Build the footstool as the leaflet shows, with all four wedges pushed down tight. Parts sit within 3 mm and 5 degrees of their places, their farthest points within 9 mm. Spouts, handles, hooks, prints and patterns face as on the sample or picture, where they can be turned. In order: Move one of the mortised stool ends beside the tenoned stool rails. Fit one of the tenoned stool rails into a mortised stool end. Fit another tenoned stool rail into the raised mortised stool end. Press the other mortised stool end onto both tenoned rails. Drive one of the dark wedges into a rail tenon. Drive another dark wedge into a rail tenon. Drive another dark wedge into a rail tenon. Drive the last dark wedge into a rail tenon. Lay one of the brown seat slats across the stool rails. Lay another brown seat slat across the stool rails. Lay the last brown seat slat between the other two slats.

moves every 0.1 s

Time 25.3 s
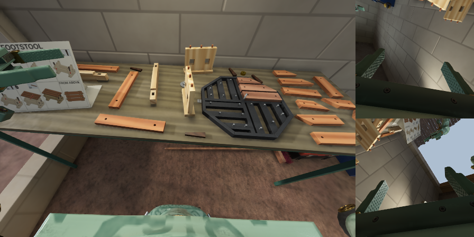C553 R583529281409507542459464416110e610592241 L435530316589508544455513588110e379584249

hold
L500499500
L501496500500501498500
L503491499501502496500e500500503
L506486499501503493500e500499504
R500499499 L507481500500504490500e501498506
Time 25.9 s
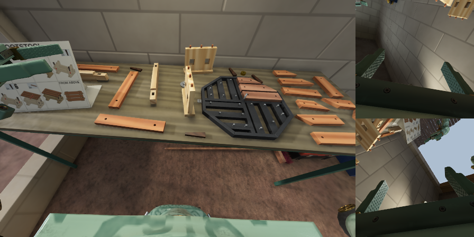C553 R583529281409507542459464416110e610592241 L436527316591502542458515590110e379583250

L507475500500506486500e502498509
L507470499500507483500e502499511
L507465500499508481500e502498513
L505461501497509478500e503496515
L501456502496510475500e503496516
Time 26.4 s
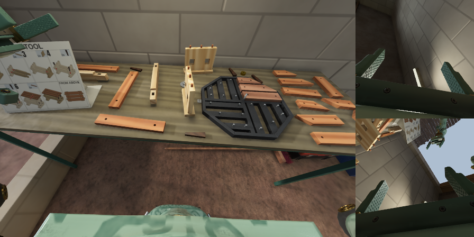C553 R583529281409507542459464416110e610592240 L440510316592473530478528593110e380582257

L497453505493510472500e503495518
L493452509490511471500e504494519
L489453514487513469500e504492520
L486455521483513468500e504490520
L483461530479513468500e504489520
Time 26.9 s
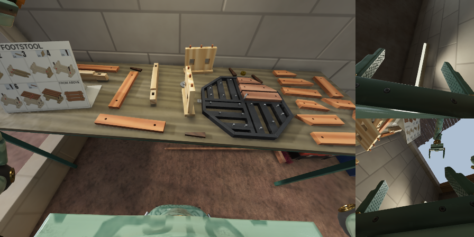C553 R583529281409507542459464416110e610592241 L436485323572434523519550585110e381577267

L482467538476514469500e505488521
L484475547472514470500e505486521
L489485553468514471500e504484520
L494496559465514473500
L501508563462513477500
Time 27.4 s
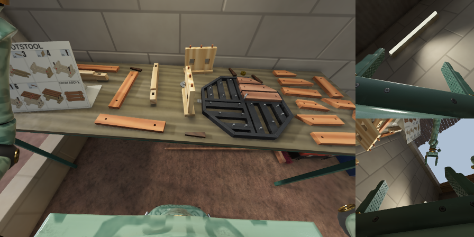C553 R583529281409507542459464416110e610592241 L429474349541423549568562540110e384568279

L508520562459512480500e503478517
L514530557458510483500e503479515
L519540550457509486500e502477514
L521547542456507489500e501476513
L520552531457506492500e500475511
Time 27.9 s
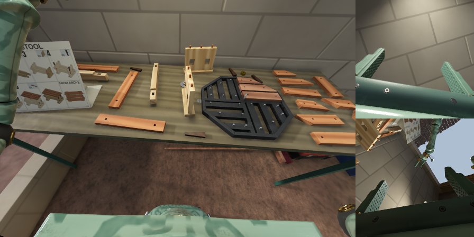C553 R583529281409507542459464416110e610592241 L438491379536468588587546481110e386557287

L517553520458504495500e499474508
L510553509459502498500e498473506
L504549499461500500500e498473504
L499544491464499502500e498475503
L494538485468498504500e498476502
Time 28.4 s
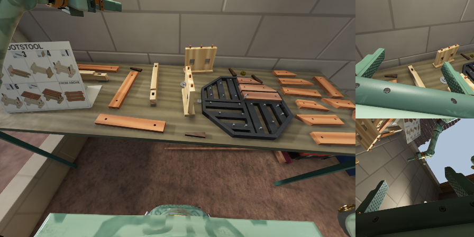C553 R583529281409507542459464416110e610592240 L442518383538533587588518455110e385544290

L491532481471498504500e497478500
L490526478474498505500
L489521477477498505500
L488516478479498505500
L487512480482499505500
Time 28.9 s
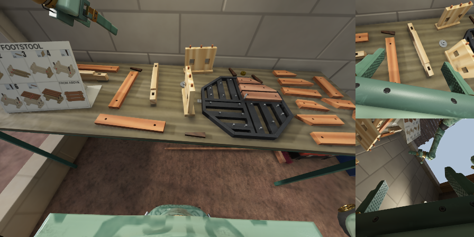C553 R583529281409507542459464416110e610592241 L436532372530571563589504454110e384534289

L489508482486499505500
L490506484489499504500
L492504487491500504500
L494502490493500503500
L496501494496500501500
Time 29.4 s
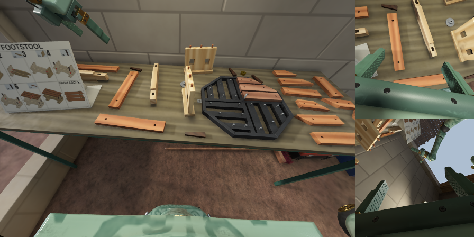C553 R583529281409507542459464416110e610592241 L431535364523585548589501454110e383528289

L498500497498500501500
hold
hold
hold
hold
R498498500500499500500
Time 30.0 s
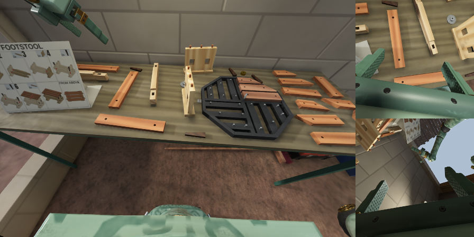C553 R583529281409507542459464416110e610592241 L431535363522586547589501454110e383528289

R496495500501497501500e502498502
R493491500501495502500e503496503
R489488500501493503500e504495506
R486484499501491504500e505493508
R484481499501490505500e505492509
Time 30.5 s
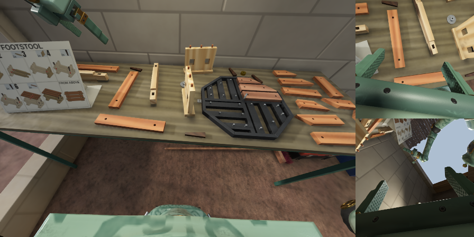C553 R579523281405502532470464412110e612589243 L431535363522586547589501454110e383528289

R482478498500488506500e506490510
R480475496499486507500e507488511
R479471495496484509500e508487512
R479468495493483511500e508485512
R480465495490482512500e509484512
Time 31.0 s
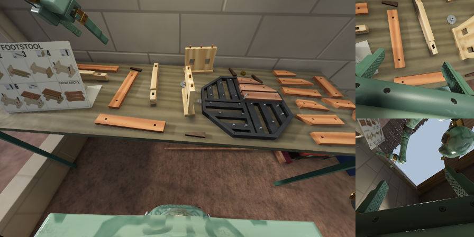C553 R568509280401489505500457410110e617582249 L431536363522586547589502454110e383528289

R481463496486481513500e509482512
R482461499481481514500e509481511
R484460505476481515500e509480510
R486460513471482515500e509479509
R487462524465484514500e509478507
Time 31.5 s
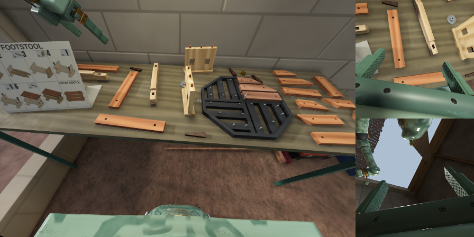C553 R558488282410460481542433439110e622570255 L431535363522586547589502454110e383528289

R488466536459486513500e510477505
R489474549454489512500e510476502
R491484562450492511500e510476500
R493492568449495511500e508478501
R494497568451498512500e504480505
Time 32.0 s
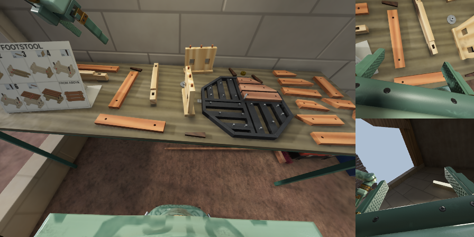C553 R553477310425435511566426514110e627557258 L431535363522586547589502454110e383528289

R495500562454500511500
R493504555457501510500
R492510549458502509500
R490518544459502507500
R489526538459503505500e498481511
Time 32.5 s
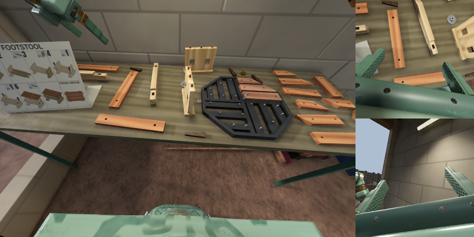C553 R549481340437450560577471557110e626548264 L431536363522586547589502454110e383528288

R490533532460504503500e497482511
R490539525461505501500e497480510
R493543518462507499500e498478508
R496545510464508497500e497478507
R500545503467509495500e498480505
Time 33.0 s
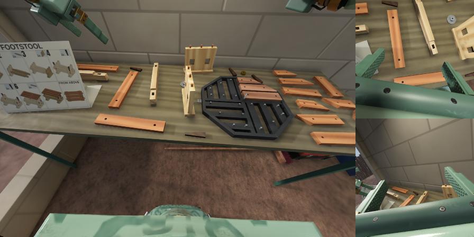C553 R545502352447501585584515552110e625538269 L431535363522586547589501454110e383528288

R504544497469510493500e498479504
R508541492472510492500e498481503
R511537488475511491500e497481503
R514532486478511490500e498483502
R517527485481510489500e497482501
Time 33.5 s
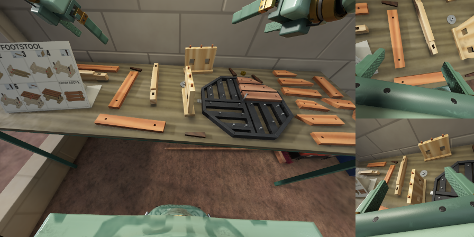C553 R550524348467549580594524524110e624528270 L431535363523586547589501454110e383528289

R518523484483510489500
R518518484485509490500
R518514485488508490500
R517510486490507491500
R515507487492506492500
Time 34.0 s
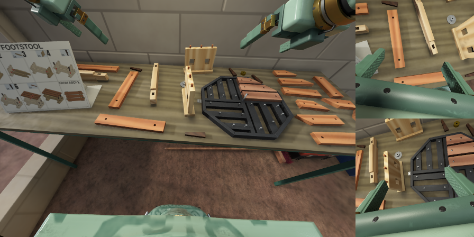C553 R559534339490573568599510504110e623521269 L431536363523586547589501454110e383528288

R513505490493505493500
R511504492495505494500
R508502494496504495500
R505501495
R503500497499501498500
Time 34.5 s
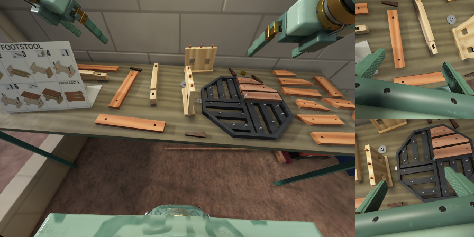C553 R564536335502579561600501496110e623517269 L431536363523586547589501454110e383528288

hold
R500499500500500500500
hold
hold
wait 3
R500499498
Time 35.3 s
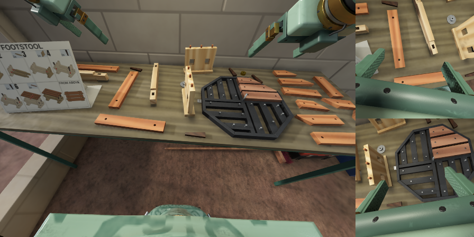C553 R565536335502579561600500496110e623517269 L431536363523586547589501454110e383528289

hold
hold
R500500500
hold
R500496499 L500496499
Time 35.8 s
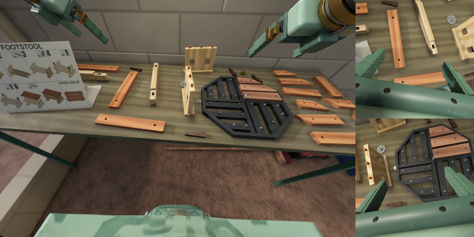C553 R565535335502579561600500496110e623517269 L431535363523586547589501454110e383528288

R500490498e499490497 L500490498e500489497
R500483498e499483496 L500482498e501480495
R500477497e498478495 L500476497501500500500e502476494
R500473498e497475495 L500473498e503474495
R499476500e497478496 L500476499e504476496
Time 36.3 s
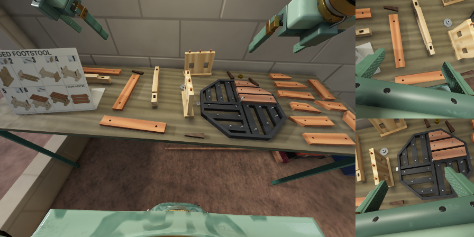C553 R565533338502579561600500496110e622517271 L431533367523585547589502454110e384527291

R499478500e498479496 L500478500e504478497
R500479500501500500500e499480496 L500480500e503479497
R500479499e499480496 L500479499e503478497
R500479499e498479496 L500479499e503478496
R500479500e498478496 L500479500e503478496
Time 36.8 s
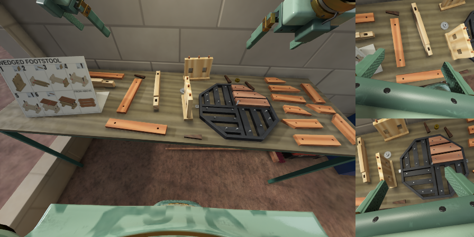C553 R565533343502579562600500496110e621517273 L431533371523585547589502454110e386526293

R500480500e498479497 L500480500e503479497
R500480500e498479497 L500480500e503479497
R500479500e498479497 L500480500e503478498
R500481500500500500500e498481498 L500482500e503480498
R500484500e499482498 L500484500e503482498
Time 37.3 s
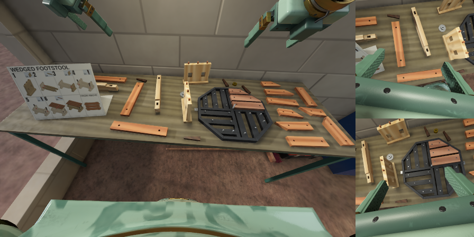C553 R565534347502579562600500496110e620517275 L431534375523585547589502454110e388526295

R500488500499500500500e499484498 L500488501e502484498
R500495500
L500500500499500500500
hold
L500498500
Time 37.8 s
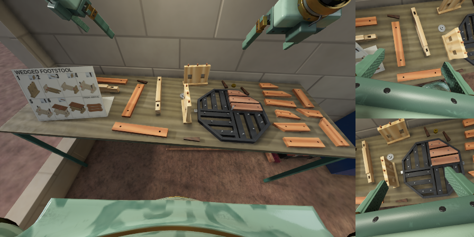C553 R565536348502579561600500496110e620516276 L431536376523586546589501454110e389525296

hold
hold
B501501498
B503503494
B506505488
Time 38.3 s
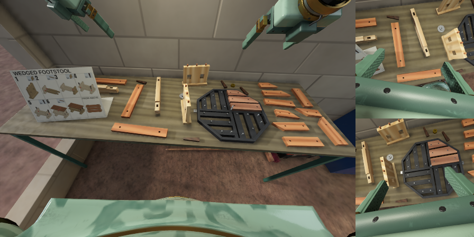C553 R565536348502579561600500496110e620516276 L431536376523586546589501454110e389525295

B509507483
B512509478
B515511474
B517513470
B519515465
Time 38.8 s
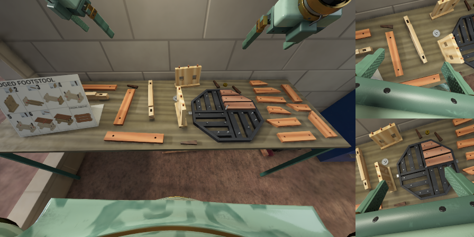C553 R565536348502579561600500496110e620516277 L431536376523586546589501454110e389525294

B521516461
B523517458
B525518455
B526519453
B527520451
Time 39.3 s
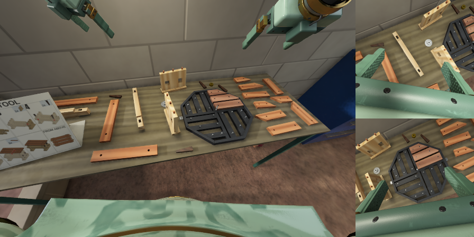C553 R565536348502579561600500496110e620516277 L431536376523586546589501454110e389525293

B528521450
B528521449
B528521449
B528520450
B528520450
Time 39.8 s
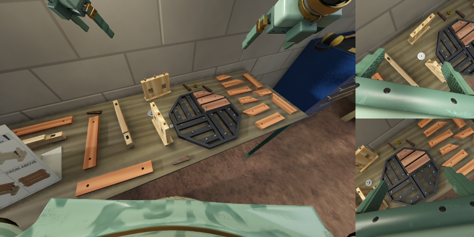C553 R565536348502579561600500496110e620516277 L431536376523586546589501454110e389525293

B527520452
B525519454
B524517457
B522516460
B520515463
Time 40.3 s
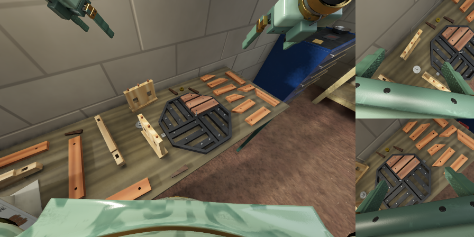C553 R565536348502579561600500496110e620516276 L431536376523586546589501454110e389525293

B518514467
B516512472
B513510476
B510508481
B508507485
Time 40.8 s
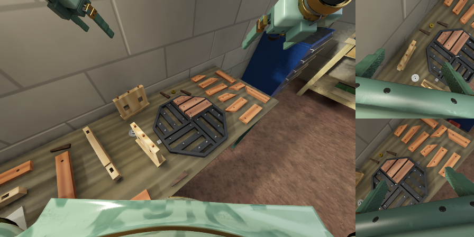C553 R565536348502579561600500496110e620516276 L431536376523586546589501454110e389525295

B505504491
hold
hold
hold
L500506500500501500479
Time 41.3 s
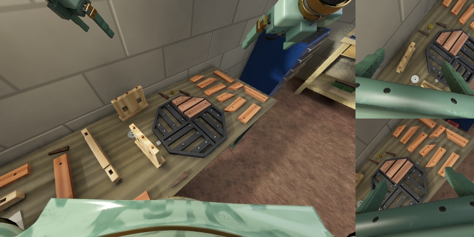C553 R565536348502579561600500496110e620516276 L431536376523586546589501454104e389525296

L499515501500502500460
L498528502499503500479
L497538503499505500482
L497547503498506501500
L497551504498507501500
